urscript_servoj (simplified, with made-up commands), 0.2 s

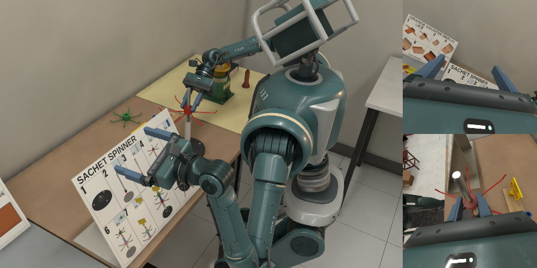R joints 80 67 -87 120 -63 43 -44, 410 -117 196, 13 78 -61, 99 -15 1, 31. L joints -8 39 70 141 -96 74 15, 338 416 405, 98 -16 -7, -13 -95 29, 110. Torso joints 370. Base. Camera -36 1087 1004, 25 -77 -58, -94 -34 5
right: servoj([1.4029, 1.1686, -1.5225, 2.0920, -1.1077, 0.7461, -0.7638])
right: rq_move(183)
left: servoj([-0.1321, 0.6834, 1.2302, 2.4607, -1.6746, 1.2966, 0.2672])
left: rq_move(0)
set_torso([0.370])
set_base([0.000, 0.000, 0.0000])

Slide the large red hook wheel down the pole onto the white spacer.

right: servoj([1.3406, 1.1580, -1.5438, 2.0750, -1.1367, 0.6992, -0.8073])
right: rq_move(255)
left: servoj([-0.1323, 0.6825, 1.2298, 2.4608, -1.6749, 1.2961, 0.2666])
set_base([0.000, 0.000, 0.0003])
